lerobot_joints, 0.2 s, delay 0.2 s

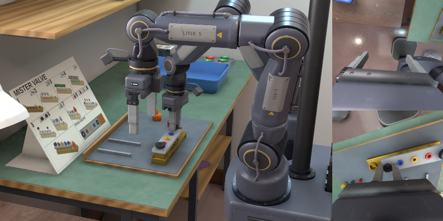R joints -53 50 -69 113 36 47 159, 417 -198 886, 0 0 -100, 17 99 0, 24. L joints -4 -7 -12 95 -21 90 -8, 327 362 1135, 0 0 -100, 0 -100 0, 110. Torso joints 494. Base. Camera -96 1501 1630, 29 -89 -36, -95 -31 2
{"right_j1.pos": -52.8, "right_j2.pos": 50.0, "right_j3.pos": -68.6, "right_j4.pos": 112.7, "right_j5.pos": 36.1, "right_j6.pos": 47.4, "right_j7.pos": 158.9, "right_grip.pos": 22, "left_j1.pos": -4.4, "left_j2.pos": -7.5, "left_j3.pos": -11.6, "left_j4.pos": 94.8, "left_j5.pos": -21.4, "left_j6.pos": 90.0, "left_j7.pos": -7.6, "left_grip.pos": 100, "t1.pos": 494.0, "forward.pos": 0.0, "left.pos": 0.0, "turn_left.pos": 0.0}

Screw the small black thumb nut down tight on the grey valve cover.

{"right_j1.pos": -52.7, "right_j2.pos": 50.0, "right_j3.pos": -68.5, "right_j4.pos": 112.6, "right_j5.pos": 35.9, "right_j6.pos": 47.5, "right_j7.pos": 158.6, "right_grip.pos": 32, "left_j1.pos": -4.4, "left_j2.pos": -7.5, "left_j3.pos": -11.6, "left_j4.pos": 94.8, "left_j5.pos": -21.4, "left_j6.pos": 90.0, "left_j7.pos": -7.6, "left_grip.pos": 100, "t1.pos": 494.0, "forward.pos": -0.1, "left.pos": -0.2, "turn_left.pos": 0.0}
